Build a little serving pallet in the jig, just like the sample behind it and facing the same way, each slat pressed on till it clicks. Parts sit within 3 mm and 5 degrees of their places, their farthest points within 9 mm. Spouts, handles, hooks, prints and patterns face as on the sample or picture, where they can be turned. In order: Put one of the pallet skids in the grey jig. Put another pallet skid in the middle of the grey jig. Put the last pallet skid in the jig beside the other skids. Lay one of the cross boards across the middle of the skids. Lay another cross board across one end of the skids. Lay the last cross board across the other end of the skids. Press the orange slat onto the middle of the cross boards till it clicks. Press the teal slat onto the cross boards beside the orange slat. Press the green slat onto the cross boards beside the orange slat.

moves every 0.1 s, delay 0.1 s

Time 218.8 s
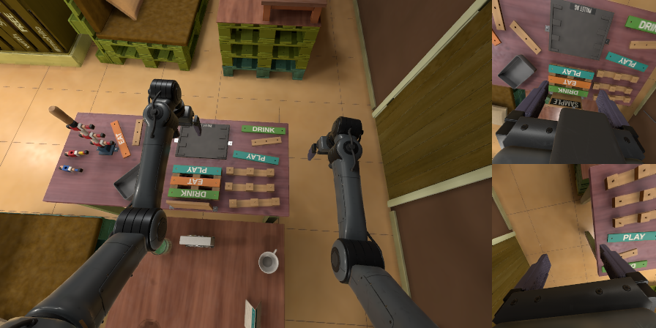C569 R571699332500600500400500505094e562641243 L441680349500600500600500495094e437634259 E503569

hold
B500501502
B500504509
B500509518
B500514527
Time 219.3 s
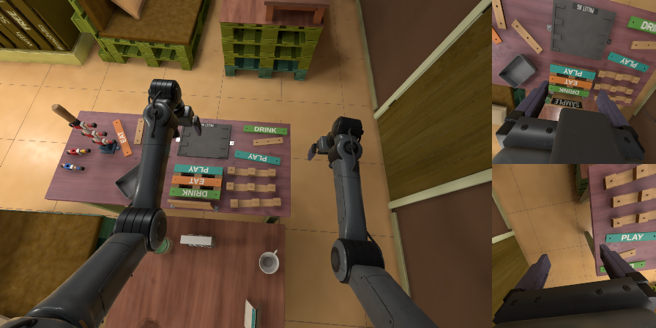C569 R572699332500600500400500505094e561641243 L441680349500600500600500495094e437634259 E503569

B501519535
B501523543
B502527550
B504531557
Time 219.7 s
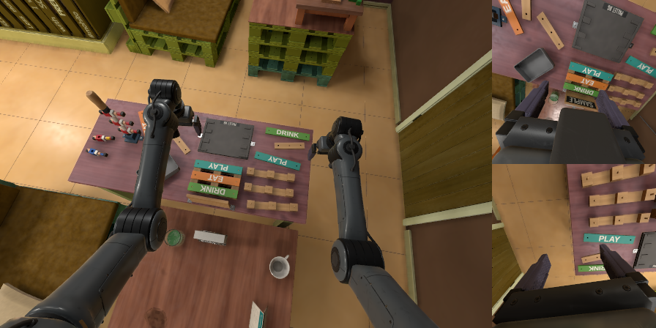C569 R572699332500600500400500505094e561640243 L441680349500600500600500495094e437634259 E503569

B506535563
B508539568
B510541572
B513543575
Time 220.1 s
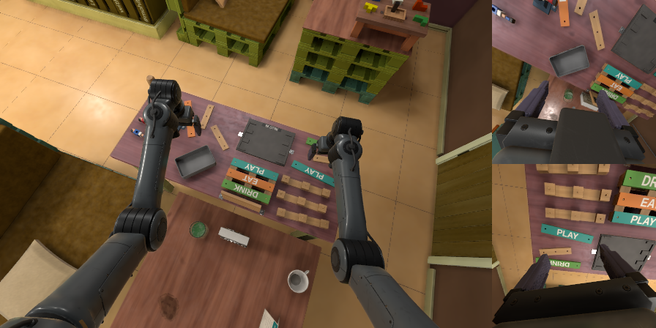C569 R571699332500600500400500505094e562640243 L441680349500600500600500495094e437634259 E503569

B517544578
B520544579
B522543580
B523542580
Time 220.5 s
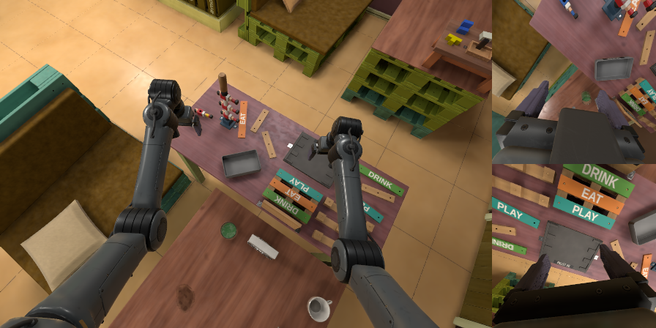C569 R571699333500600500400500505094e562640243 L441680349500600500600500495094e437634259 E503569

B524541578
B523539575
B521538572
B520536567
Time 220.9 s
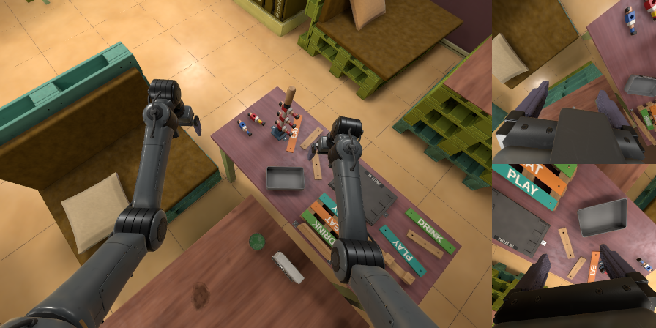C569 R571699333500600500400500505094e562640243 L441680350500600500600500495094e437634259 E503569

B519533562
B517529556
B515525550
B513521542
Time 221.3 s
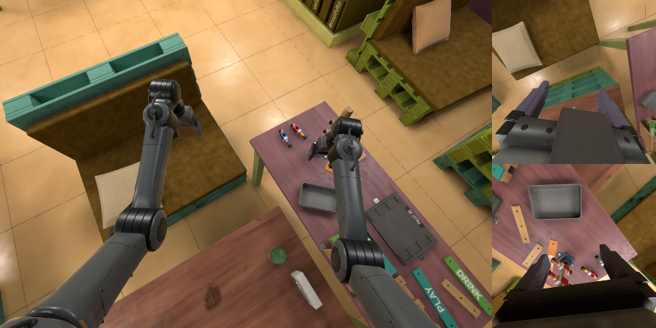C569 R571699333500600500400500505094e562640243 L441680349500600500600500495094e437634259 E503569

B511518535
B509514526
B506509517
B503504509
